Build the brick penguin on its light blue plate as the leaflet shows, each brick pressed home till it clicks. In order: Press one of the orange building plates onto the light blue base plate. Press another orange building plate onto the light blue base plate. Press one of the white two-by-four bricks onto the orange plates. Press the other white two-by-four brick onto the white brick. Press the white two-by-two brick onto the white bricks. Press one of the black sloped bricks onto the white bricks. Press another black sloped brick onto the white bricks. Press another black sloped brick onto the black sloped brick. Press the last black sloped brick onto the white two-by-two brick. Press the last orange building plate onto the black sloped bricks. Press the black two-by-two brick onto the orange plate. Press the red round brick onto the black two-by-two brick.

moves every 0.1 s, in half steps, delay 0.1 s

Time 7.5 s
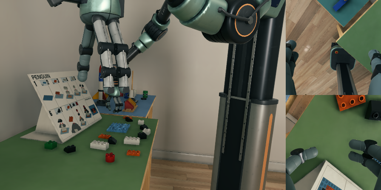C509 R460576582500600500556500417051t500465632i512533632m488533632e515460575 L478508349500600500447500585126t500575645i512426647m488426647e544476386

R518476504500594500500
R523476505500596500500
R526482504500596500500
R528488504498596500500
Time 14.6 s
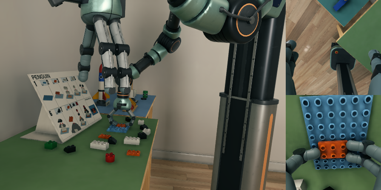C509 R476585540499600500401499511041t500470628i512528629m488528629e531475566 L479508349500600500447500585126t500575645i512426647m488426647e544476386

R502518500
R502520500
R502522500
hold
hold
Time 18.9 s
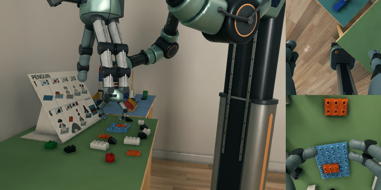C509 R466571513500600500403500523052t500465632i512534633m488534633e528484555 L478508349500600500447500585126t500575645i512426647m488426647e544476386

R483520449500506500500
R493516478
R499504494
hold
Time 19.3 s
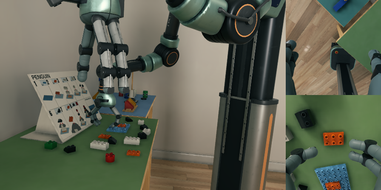C509 R461574500501600500404500529052t500465632i512534633m488534633e527493539 L478508349500600500447500585126t500575645i512426647m488426647e544476386

hold
R503526503t500500499i500500499m500500499
R503552503
R504558501
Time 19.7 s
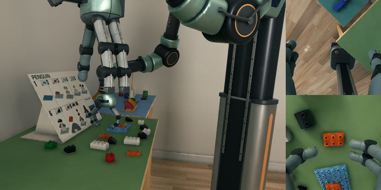C509 R461576500500600500404500529052t500465632i512533633m488533633e527493538 L479508349500600500447500585126t500575645i512426647m488426647e544476386

R502544500500500502500
R502524500
R502506500
hold
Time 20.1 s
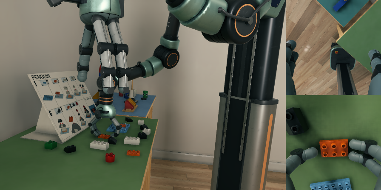C509 R461586500500600500404500529051t500465631i512533632m488533632e526495533 L478508349500600500447500585126t500575645i512426647m488426647e544476386

hold
Rt500504498i500496498m500496498
Rt500505498i500495498m500495498
hold
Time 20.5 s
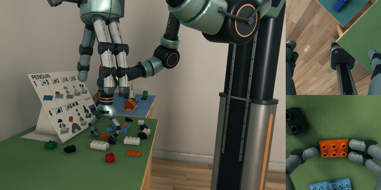C509 R461586500500600500404500528048t500467630i512532631m488532631e526495534 L479508349500600500447500585126t500575645i512426647m488426647e544476386

Ri500495500m500495500
Rt500502500i500495500m500495500
Rt500507500i500495500m500495500
Rt500503500i500500499m500500499
Rt500505499i500498499m500498499
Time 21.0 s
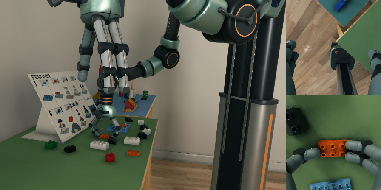C509 R461586500500600500404500528041t500470630i512527631m488527631e526495534 L479508349500600500447500585126t500575645i512426647m488426647e544476386

R500496500t500506497i500496498m500496498
R500474500
R504450507
R517434535500494500500
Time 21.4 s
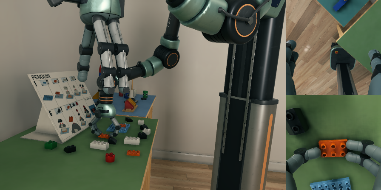C509 R461584500500600500404500528041t500471630i512528631m488528631e527494534 L478508349500600500447500585126t500575645i512426647m488426647e544476386

R530432566500488500500
R542454592500486500500
R547482606500484500500
R547510607500484500500
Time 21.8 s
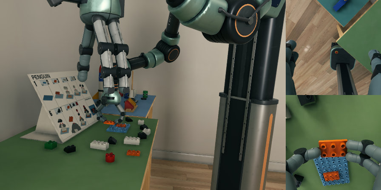C509 R466572512500600500402499522041t500471630i512528631m488528631e529485553 L479508349500600500447500585126t500575645i512426647m488426647e544476386

R541528596500486500500
R527540562500490500500
R513542526
R505526505
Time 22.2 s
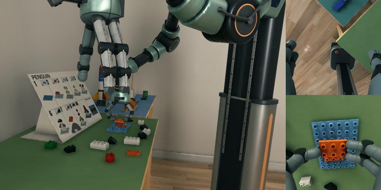C509 R474577532500600500401500512041t500471630i512528631m488528631e531474567 L478508349500600500447500585126t500575645i512426647m488426647e544476386

hold
R502500499500500500500
hold
R502498500
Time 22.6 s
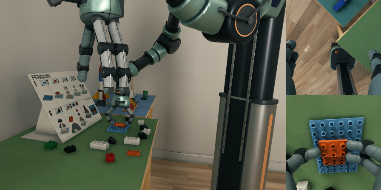C509 R475580532500600500401500511041t500471630i512528631m488528631e532476565 L478508349500600500447500585126t500575645i512426647m488426647e544476386

R502498500
R502504499
R503510497
R503510497
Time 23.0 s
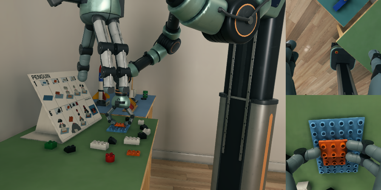C509 R475581532500600500401500512041t500471630i512528631m488528631e532477564 L478508349500600500447500585126t500575645i512426647m488426647e544476386

R502508500
R503504503
R503500503
R501500502
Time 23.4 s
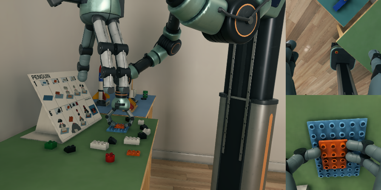C509 R475583532500600500401500511041t500471630i512528631m488528631e532478563 L478508349500600500447500585126t500575645i512426647m488426647e544476386

R500502502
R500506500
R502512499
R502518499
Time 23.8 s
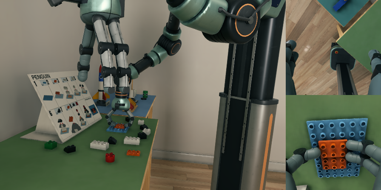C509 R475584533500600500401500511041t500470629i512528631m488528630e532478562 L479508349500600500447500585126t500575645i512426647m488426647e544476386

R502522499
hold
hold
hold
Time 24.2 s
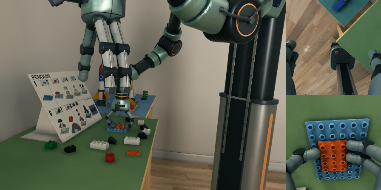C509 R475585533499600500401499511041t500470628i512528629m488528629e532479561 L479508349500600500447500585126t500575645i512426647m488426647e544476386

R502506500t500504500i500497500m500497500
R502500500t500502500i500499500m500499500
R502498500t500499500i500501500m500501500
R502494500t500498500i500502500m500502500
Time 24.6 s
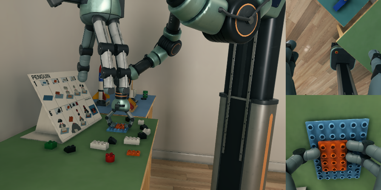C509 R475585533500600500401500511041t500470628i512528629m488528629e532479562 L478508349500600500447500585126t500575645i512426647m488426647e544476385

R502474500t500496501i500504502m500504502
R505454497500504500500t500496502i500505504m500505504
R511444478500524500500t500497503
R518444457500546500500t500498504i500503503m500503503
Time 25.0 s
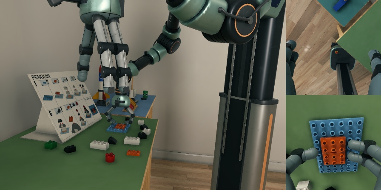C509 R475579532500600500401500514049t500466630i512532632m488532632e532476565 L478508349500600500447500585126t500575645i512426647m488426647e544476386

R524458440500560500500
R527474430500566500500
R527486426500572500500
R527490428500572500500
